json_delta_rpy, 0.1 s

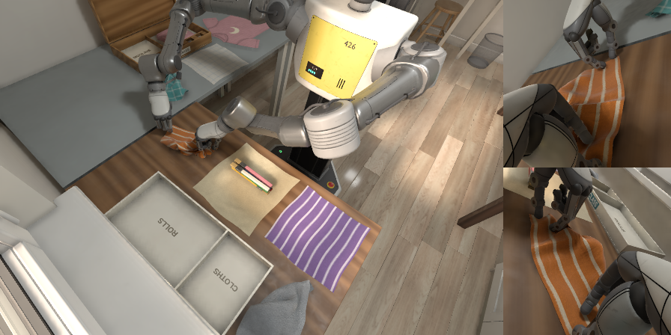R 531 -406 15, 1 2 -100, 61 79 3, 6, tips 16 33 132, 18 64 133, 7 47 76, -11 44 69. L 498 -222 17, 3 -2 -100, -67 74 -3, 10, tips 16 -32 134, 17 -70 134, 7 -46 79, -11 -43 71. Base. Camera 881 251 774, -46 -32 -83, -64 77 6

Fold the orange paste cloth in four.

{"right": {"grip": 0.18, "thumb": {"thumb_x": -0.7, "thumb_y": -1.2, "thumb_z": 0.6}}, "left": {"position": {"x": -0.6, "y": 0.3, "z": 0.1}, "rotation": {"roll": -0.1, "pitch": 0.2, "yaw": -0.1}, "grip": 0.11, "index": {"index_x": 0.0, "index_y": -0.9, "index_z": 0.0}}}
